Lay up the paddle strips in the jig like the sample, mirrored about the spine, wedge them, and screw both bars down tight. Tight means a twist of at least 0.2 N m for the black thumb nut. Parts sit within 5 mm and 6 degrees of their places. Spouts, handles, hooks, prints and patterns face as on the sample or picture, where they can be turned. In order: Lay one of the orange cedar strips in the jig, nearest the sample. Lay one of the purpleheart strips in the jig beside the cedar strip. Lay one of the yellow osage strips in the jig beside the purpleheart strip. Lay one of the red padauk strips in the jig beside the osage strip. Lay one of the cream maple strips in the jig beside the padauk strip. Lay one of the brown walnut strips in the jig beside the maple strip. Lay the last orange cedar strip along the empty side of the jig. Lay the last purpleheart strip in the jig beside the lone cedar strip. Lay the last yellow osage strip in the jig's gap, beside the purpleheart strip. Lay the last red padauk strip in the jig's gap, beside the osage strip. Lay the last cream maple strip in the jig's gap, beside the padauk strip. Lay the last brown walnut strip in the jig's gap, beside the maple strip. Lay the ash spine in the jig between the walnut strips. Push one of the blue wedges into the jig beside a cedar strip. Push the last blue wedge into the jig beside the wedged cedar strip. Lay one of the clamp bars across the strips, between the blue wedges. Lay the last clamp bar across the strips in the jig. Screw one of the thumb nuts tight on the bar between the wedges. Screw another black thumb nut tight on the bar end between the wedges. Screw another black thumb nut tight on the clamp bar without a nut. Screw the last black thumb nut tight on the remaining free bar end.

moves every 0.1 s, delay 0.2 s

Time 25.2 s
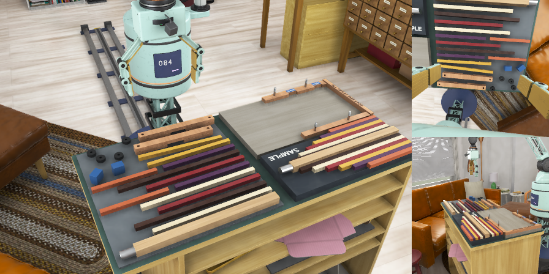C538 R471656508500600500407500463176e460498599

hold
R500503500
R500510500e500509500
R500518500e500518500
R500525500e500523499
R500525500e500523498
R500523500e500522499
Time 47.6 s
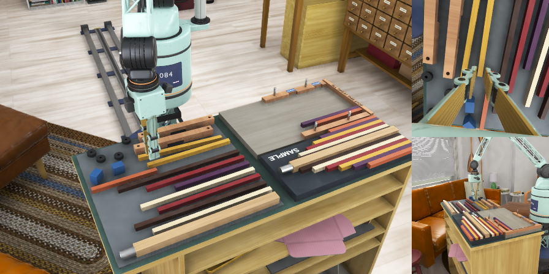C538 R458715509502600501544500410020e454533575

hold
R500510500500500501500
R500519500499501501500
R500520500
R500512500500500501488
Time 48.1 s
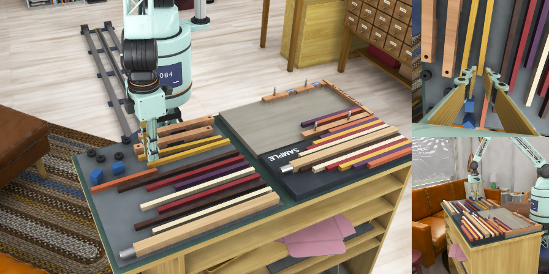C538 R457717509500600500544500410020e455534573

R500507500
R500504500
R500500500499500500500
hold
hold
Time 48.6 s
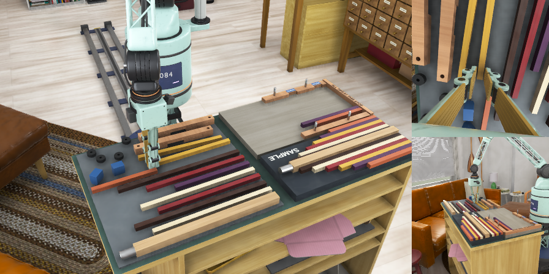C538 R457724509499600501544501410019e455538569

hold
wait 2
R501489501
R504477502
R518470508
R532474514
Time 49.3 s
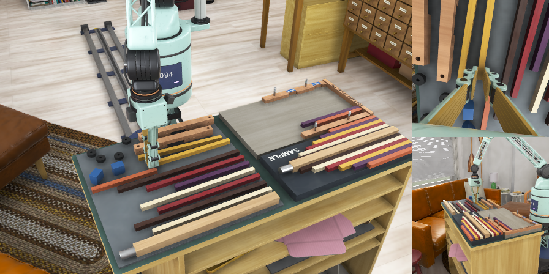C538 R457723509499600500544500410014e455537571

R544484519
R549493520
R551500521
R551500522
R551500522
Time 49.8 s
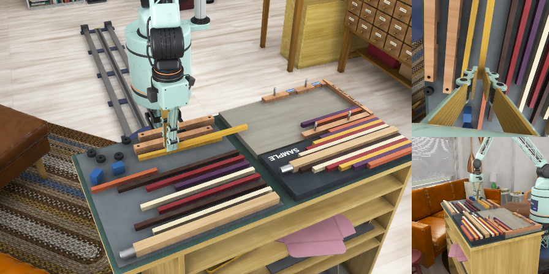C538 R475712516497600499544500410014e467528581

R550500522
R550500521
R551501521
R551501521
R551500521
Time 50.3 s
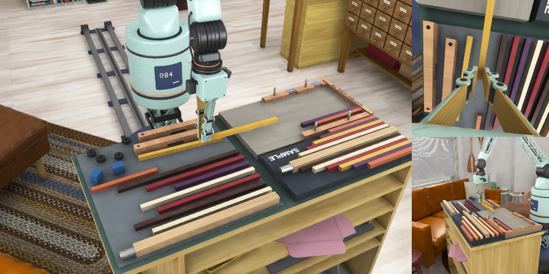C538 R502711527497600499544500410014e484526587

R551500521
R551501522
R551501522
R551500521
R551500521
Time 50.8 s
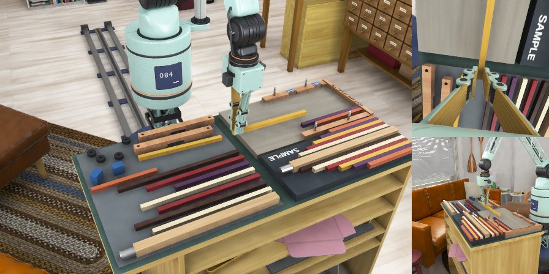C538 R529712538497600499544500410014e502527594

R551501521
R551501521
R550500522
R551500521
R547501519
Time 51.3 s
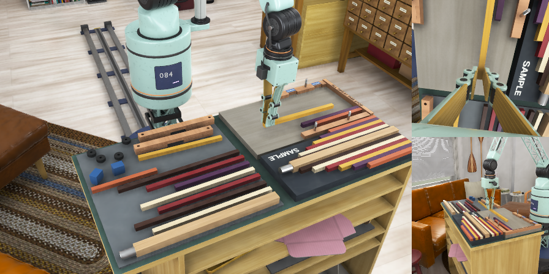C538 R556712549497600499544500410014e518529602

R535503514
R521505509
R509504503
hold
hold
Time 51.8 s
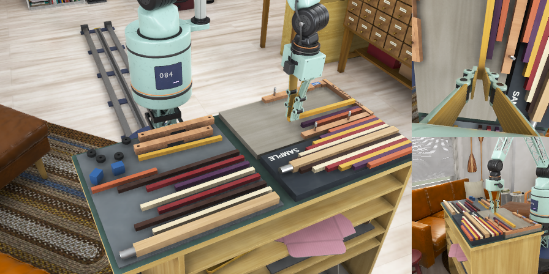C538 R577712558497600499544500410014e530533608

hold
R501508501
R502515501500500499500
R503518499
R502512498
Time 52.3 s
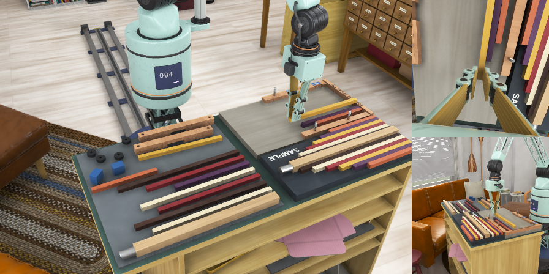C538 R578714558499600500544500410014e531533607

R504506495
R505502492
R505501491
R504501493500500500510
R503501495500500500506
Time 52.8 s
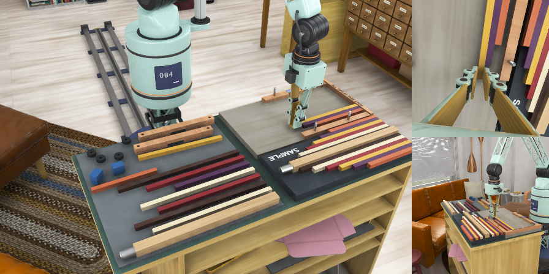C538 R580720556499600500544500410014e533538604

R502501497
hold
hold
hold
R498490500
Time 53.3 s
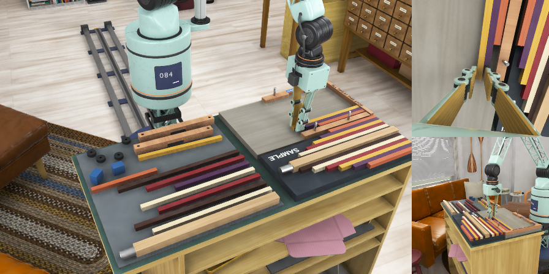C538 R581720554499600500544501410020e534539603

R494481497
R481482489
R467491480
R457498474
R454498471
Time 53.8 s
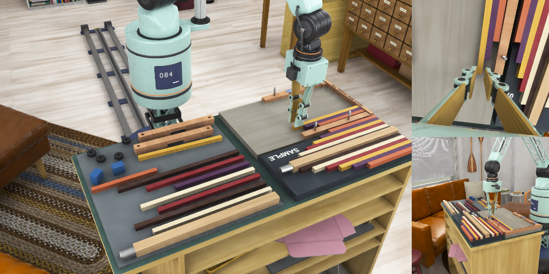C538 R578714552499600500544500410020e530535604

R454500471
R453500472
R453500472
R453500472
R453501472499500501500
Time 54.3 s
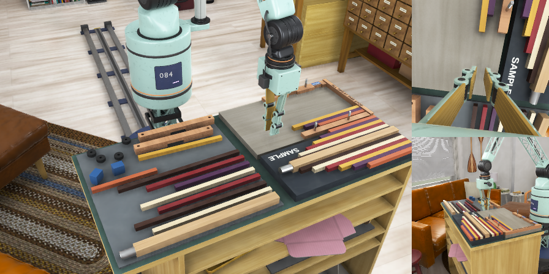C538 R553713538500600501544500410020e514533594

R453501472
R454500472
R453500471
R453500471
R453501472
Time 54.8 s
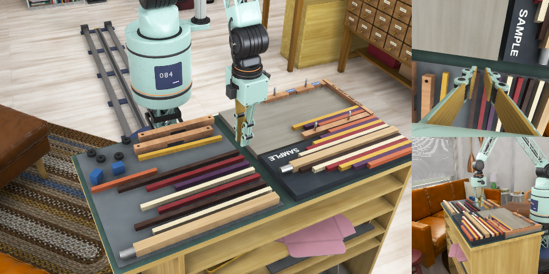C538 R528713523501600501544500410020e498533585

R454500472
R453500471
R453500471499500501500
R453500472
R454500472
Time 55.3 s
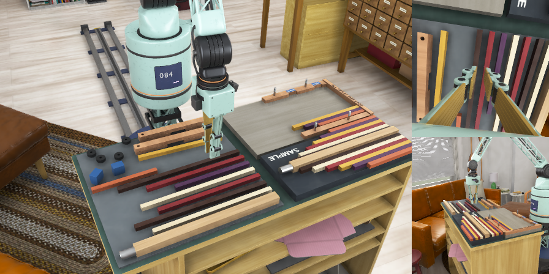C538 R503713508501600501544500410020e482535577

R454501472
R453501471
R454500472
R455500473
R459501475
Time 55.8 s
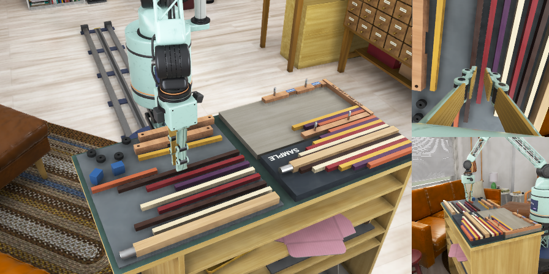C538 R478714493501600501544500410020e466540569

R471505482
R484508490
R495507496
R499503499
hold
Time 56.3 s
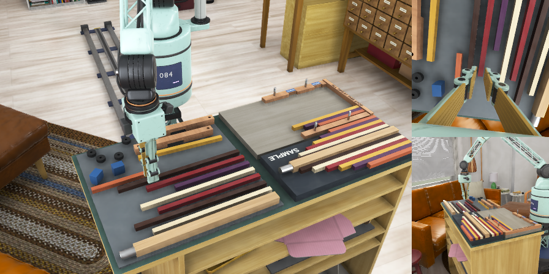C538 R459715483501600501544500410020e455545563

hold
R500510500
R500518499
R500520499500501500500
R500513500499501500488
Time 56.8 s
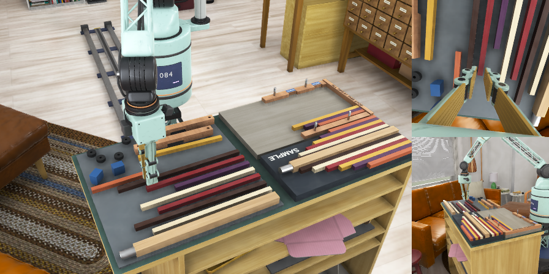C538 R459717482500600500544500410020e455546563

R500507500
R500504500
hold
hold
hold
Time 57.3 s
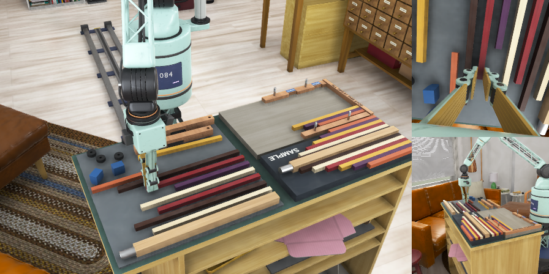C538 R459724482500600499543500410014e456550560

hold
R501488500
R505477502
R517470511
R529474520501500500500
R540483528
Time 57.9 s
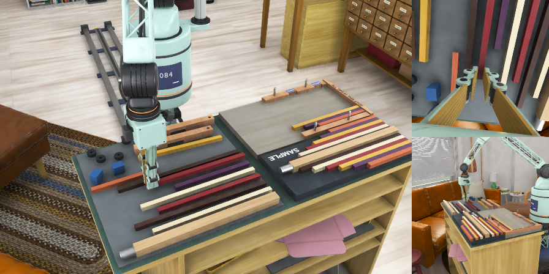C538 R460719483500600499543499410014e456546562

R544493530
R546500530
R546499531
R546500531
R546501531
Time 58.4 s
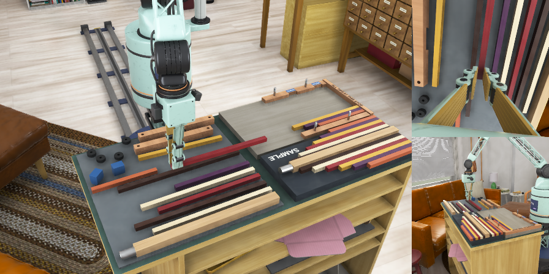C538 R480711496499600498543499410014e469537572

R546500531
R546500531502499499500
R546500530
R546500531
R546500531
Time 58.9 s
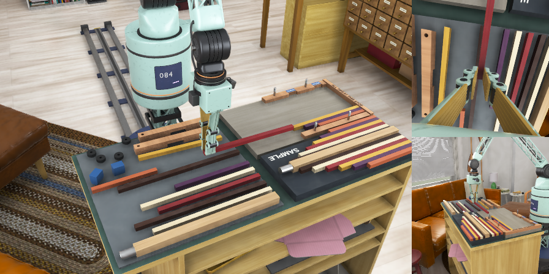C538 R505711512498600498544499410014e485532581

R546500531
R546500531
R546499531
R546500531
R546501531
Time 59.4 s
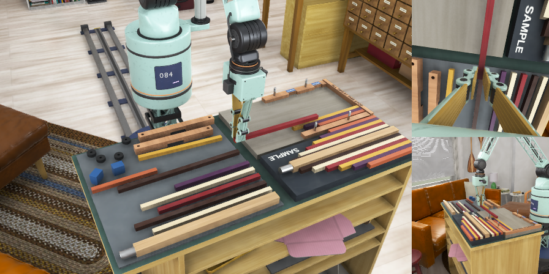C538 R530711528498600499544500410014e501530590

R546501530
R546500530
R545500530
R542501528
R531503521
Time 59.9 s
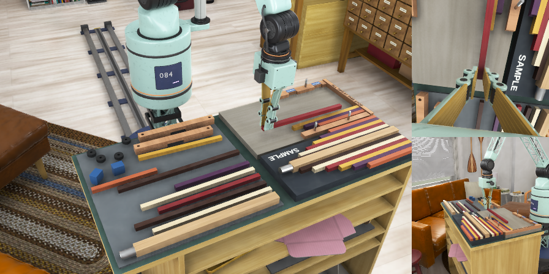C538 R555711545498600499544500410014e516530600

R519504512
R508503505
hold
hold
hold
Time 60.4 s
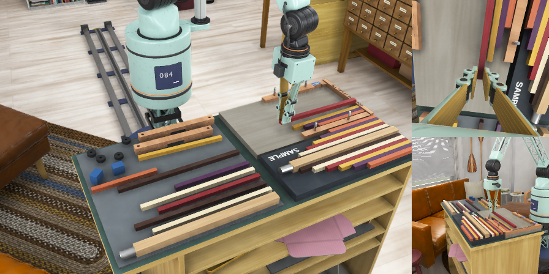C538 R569713554498600499544500410014e525531605

R501509499501500499500
R501517500
R502519500
R502512500
R503506498
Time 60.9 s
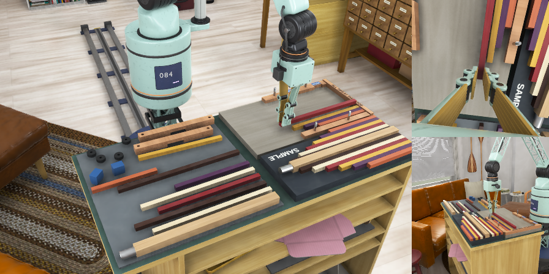C538 R569716554500600501544501410014e526534603

R503503496499500499510
R503501497500500499506
R502501498500500500500
R501501499
hold
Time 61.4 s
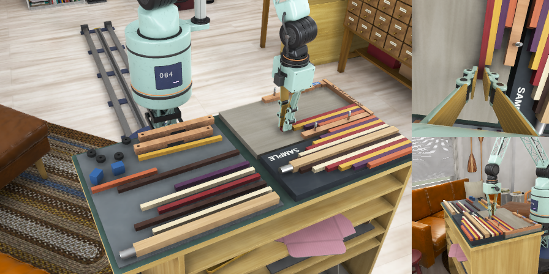C538 R570720553500600500544500410015e528536601

hold
hold
R498490499
R494481496
R482482486
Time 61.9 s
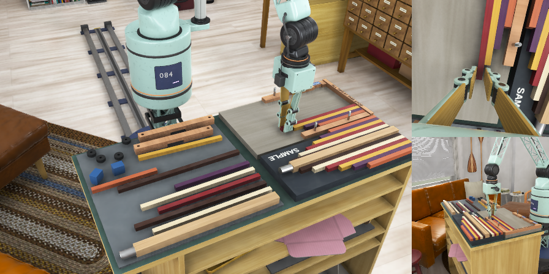C538 R571720553500600500544500410020e528536601

R470491474
R460498467
R457499465
R457500465
R457501465
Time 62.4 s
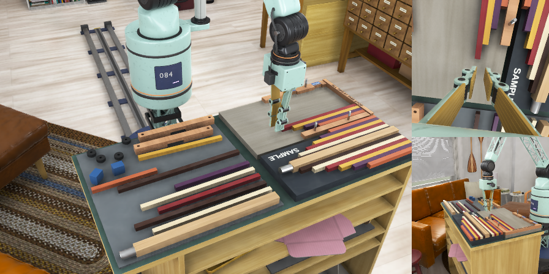C538 R559714543500600500544500410020e518532597

R457501465
R457500465
R457500465
R457500465
R457500464
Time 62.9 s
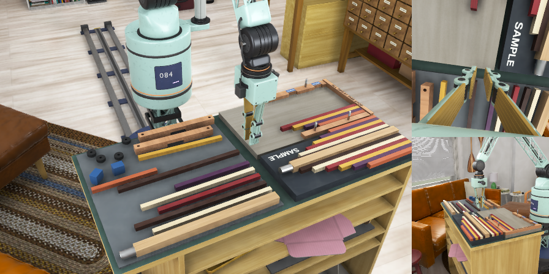C538 R535714525501600501544501410020e502534586

R457500465
R457500465
R457501465
R457500464
R457500464
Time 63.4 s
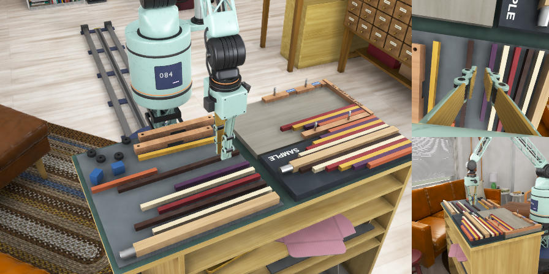C538 R512714507501600501544501410020e487537576

R457500465
R457501465
R457500465
R458500465
R458501465
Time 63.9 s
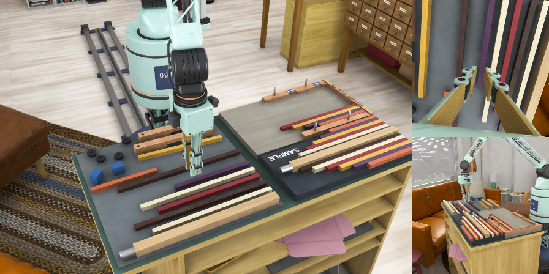C538 R489714488501600502544501410020e473544567

R457500465
R458500466
R462501468
R473506477
R485509487
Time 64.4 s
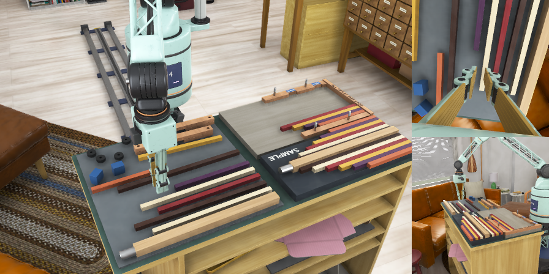C538 R465713470501600502544501410020e459552558

R495507495
hold
hold
hold
R500509501
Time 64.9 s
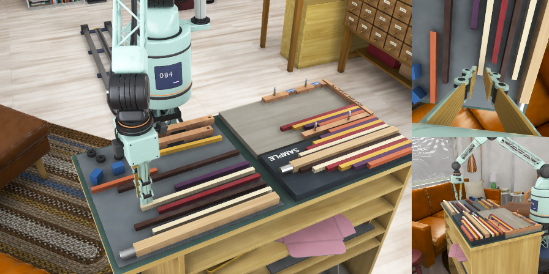C538 R457716463500600501544501410020e454558554

R501518501499500500500
R501520500
R501513500499500500488
R500506500
R500503501
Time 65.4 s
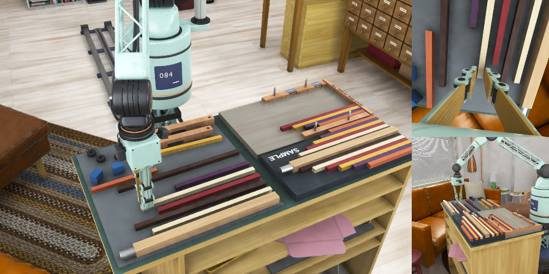C538 R457722463500600500544500410020e454560552

R500501500
hold
hold
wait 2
R500489500
R502476502
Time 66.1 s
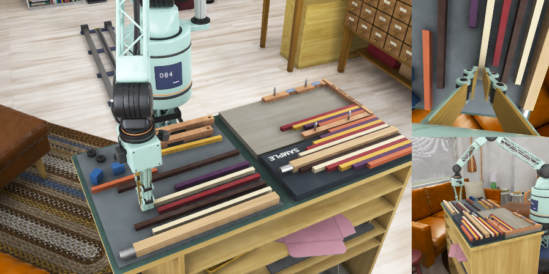C538 R458723463500600499544499410014e455560552

R509462509
R518459516
R528465526
R535476532502500500500
R539487535
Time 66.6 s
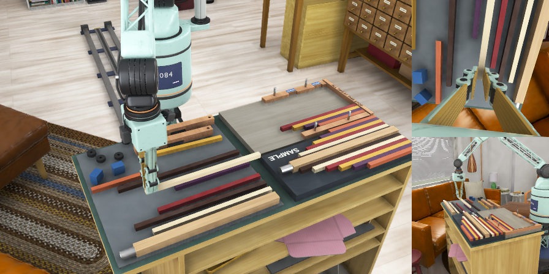C538 R463708468500600498544498410014e457550559

R541493537
R541497537
R541499537
R541500537
R541501538
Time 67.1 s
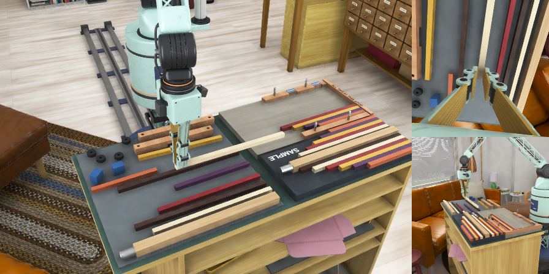C538 R484703487499600498544499410014e469537572

R541500537502500499500
R541500537
R541500537
R541500537
R541500537
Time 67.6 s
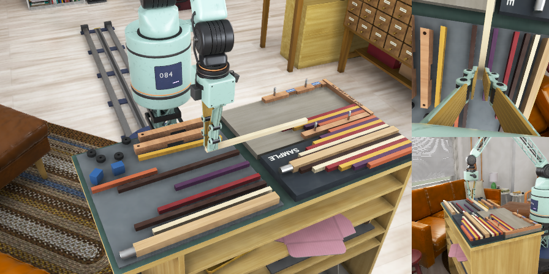C538 R506703506499600498544499410014e482530582

R541501537
R541500537
R541500537
R542500537
R542500538
